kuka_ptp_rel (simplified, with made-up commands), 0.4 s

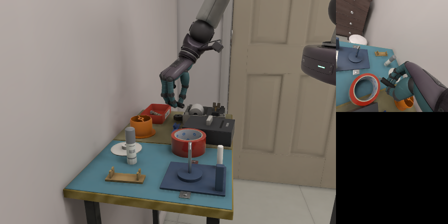R joints 3 45 -11 109 -89 -35 48, 533 1 151, 0 0 -100, 77 64 1, 10, tips 15 31 124, 23 56 125, 6 56 126, -10 42 56, -22 42 51. Torso joints 897. Camera 484 794 387, 9 -94 -32, -100 -9 -2

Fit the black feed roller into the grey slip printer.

PTP_REL {A1 8.12, A2 -1.92, A3 -4.17, A4 7.06, A5 7.83, A6 -2.43, A7 -7.09}
GRIP(0.0)
